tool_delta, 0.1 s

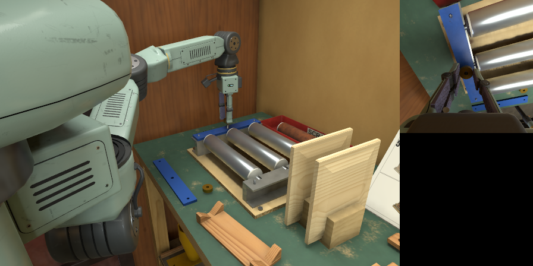R 75 368 916, 0 100 0, 19 0 -98, 28. Base. Camera 477, -2 42 91, 100 6 0

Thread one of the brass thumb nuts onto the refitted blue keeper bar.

R499500501500500500473
